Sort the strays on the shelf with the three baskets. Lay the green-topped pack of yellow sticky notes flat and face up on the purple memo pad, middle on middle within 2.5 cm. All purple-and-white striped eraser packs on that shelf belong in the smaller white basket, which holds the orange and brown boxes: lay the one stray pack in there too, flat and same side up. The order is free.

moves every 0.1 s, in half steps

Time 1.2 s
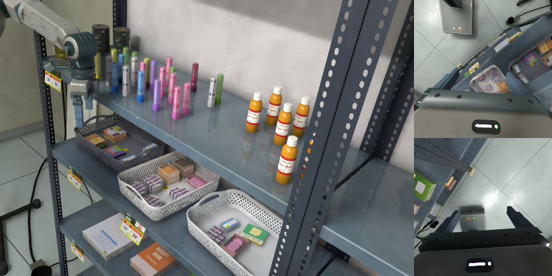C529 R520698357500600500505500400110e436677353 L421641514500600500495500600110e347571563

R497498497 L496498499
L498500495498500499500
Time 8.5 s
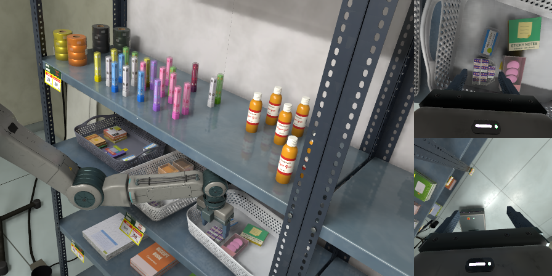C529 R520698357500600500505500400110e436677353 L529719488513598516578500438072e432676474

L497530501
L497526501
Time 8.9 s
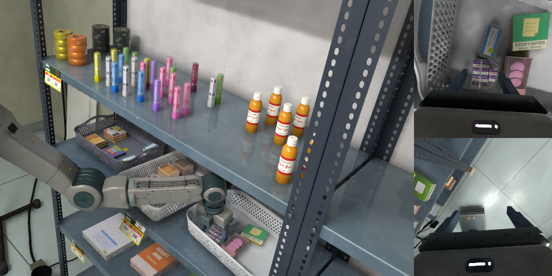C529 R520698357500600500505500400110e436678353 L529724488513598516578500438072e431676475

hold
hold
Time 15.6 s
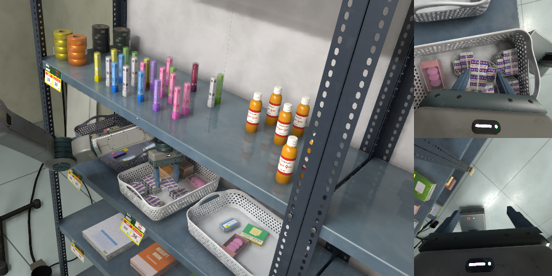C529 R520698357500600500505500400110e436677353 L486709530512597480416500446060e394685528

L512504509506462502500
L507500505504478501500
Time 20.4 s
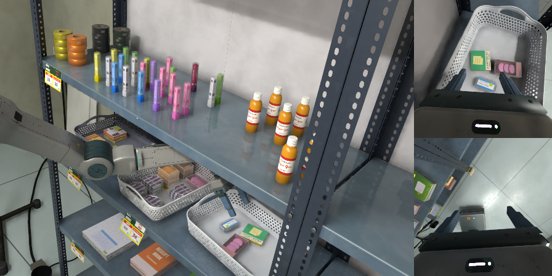C529 R520698357500600500505500400110e436677353 L551707500552577463445497417078e433666498

L561538447506484500500
L541528460506488500500
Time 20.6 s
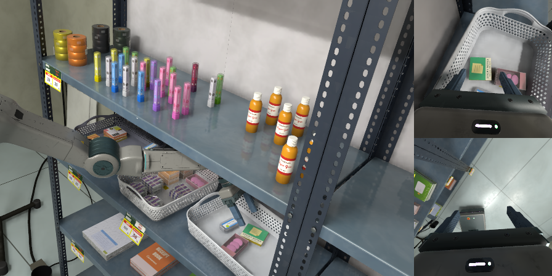C529 R520698357500600500505500400110e436677353 L557711495553578466449498414078e439660493

L523518473506490500500
L508508484
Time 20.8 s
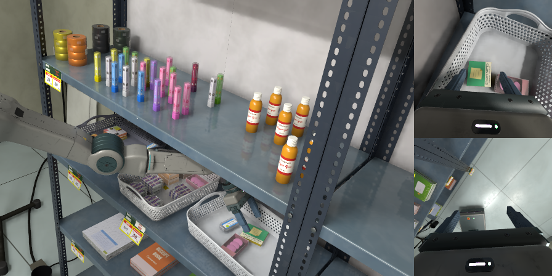C529 R520698357500600500505500400110e436678353 L560713492554578469451499413078e442655491

hold
hold
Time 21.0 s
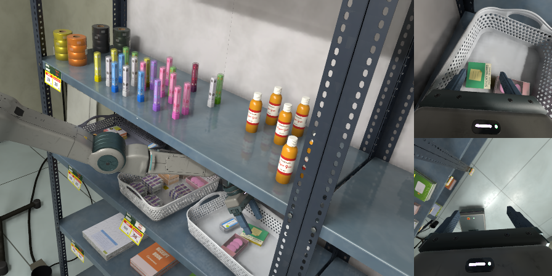C529 R520698357500600500505500400110e436678353 L561714491554579471452500412078e443654490

L494496498500500500500
hold
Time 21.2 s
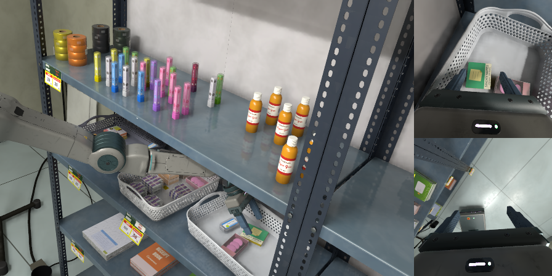C529 R520698357500600500505500400110e436678353 L561714492554579471452500412078e443654490

hold
hold
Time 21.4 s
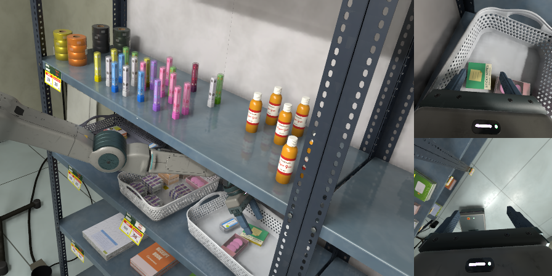C529 R520698357500600500505500400110e436677353 L561714491554579471452500412078e443653490

hold
L492492499
R498504499 Le504498500
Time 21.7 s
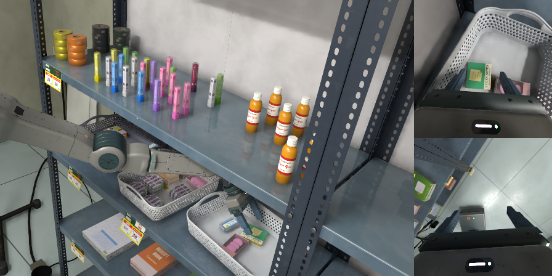C529 R520698357500600500505500400110e436677353 L561714491554579471452500412078e443653490

R498512499e504510500 Le500512500
R498522499e504520500 Le498528499
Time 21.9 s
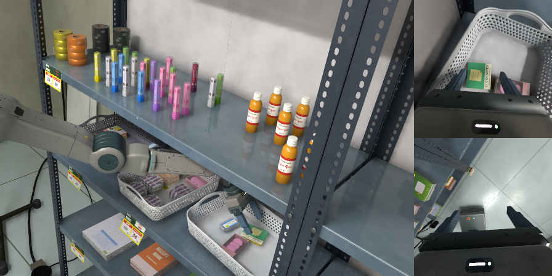C529 R520699357500600500505500400110e436678353 L561713492554579471452500412078e443654490

R496532499e504530500 Le497540501
R498538499e504538500 L494494498e497546501
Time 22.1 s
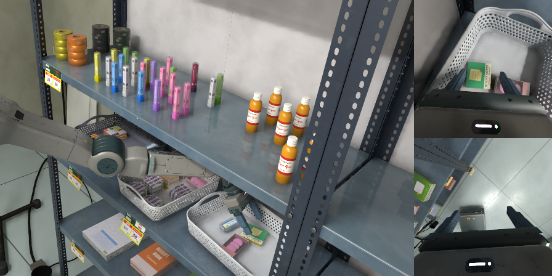C529 R520702357500600500505500400110e436681353 L561714491554579471452500412078e442658490

R498544499e504544500 Le499548502
R498548499e504548500 Le502548501
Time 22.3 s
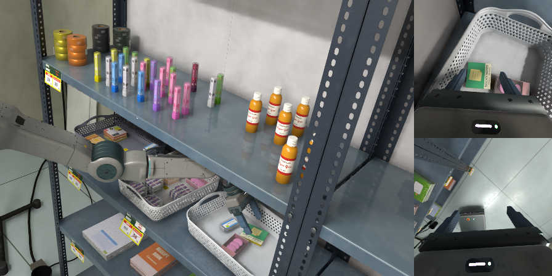C529 R520706357500600500505500400110e436684353 L561713491554579471452500412078e441663490

R496550499e504550500 Le504546501
R496550499e504550500 Le504544501
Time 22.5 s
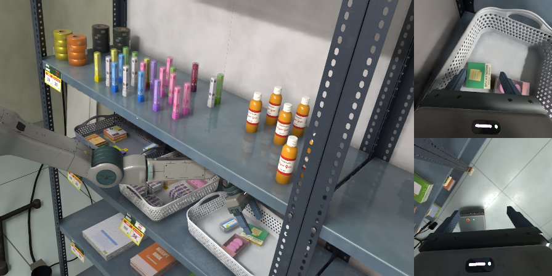C529 R520710357500600500505500400110e436689353 L561713491554579471452500412078e441668490

R496546499e504546500 Le506538502
R498542499e504542500 L496496499e506532500
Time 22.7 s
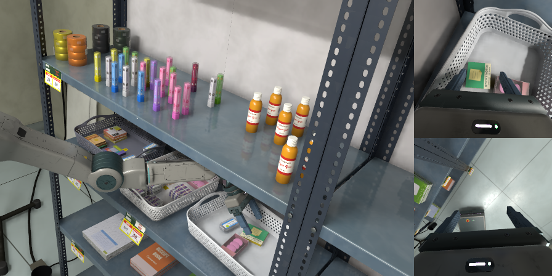C529 R520714357500600500505500400110e436693353 L561713491554579471452500412078e441672491

R498536499e504536500 Le508524501
R498530499e504528501 Le506518500
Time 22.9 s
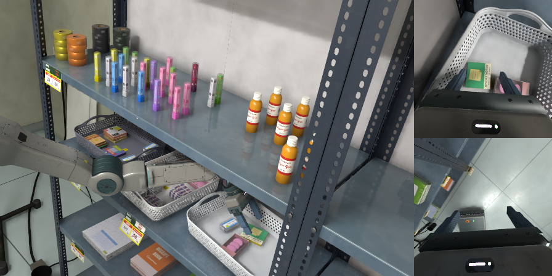C529 R520717357500600500505500400110e436696353 L561713491554579471452500412078e441676491

R498520499e504518501 L496498499
hold
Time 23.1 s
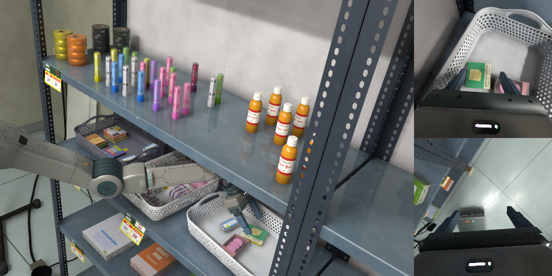C529 R520720357500600500505500400110e436699353 L561713491554579471452500412078e441677491

hold
hold
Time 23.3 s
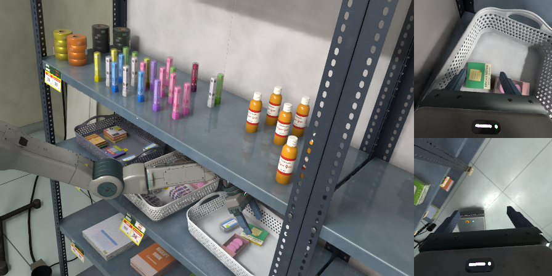C529 R520720357500600500505500400110e436699353 L561713491554579471452500412078e442678491

hold
L502502505
L507510509
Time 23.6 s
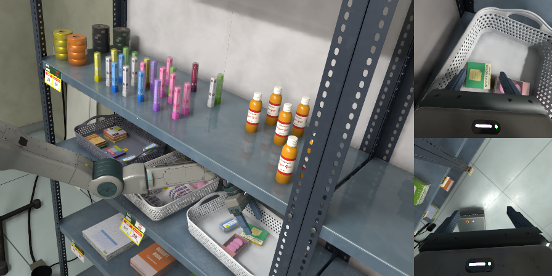C529 R520720357500600500505500400110e436699353 L561714491554579471452500412078e442678491

L511522511
L510534508
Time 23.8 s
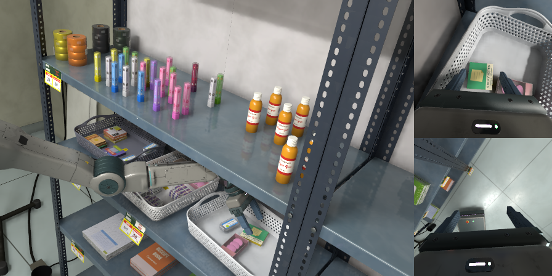C529 R520720357500600500505500400110e436699353 L562715492554579470452500412078e443675491

L504536506
L499532502
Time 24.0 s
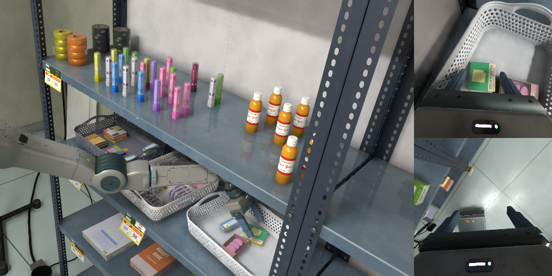C529 R520720357500600500505500400110e436699353 L563719493554579470452500412078e444672491

L496528499
L494524498
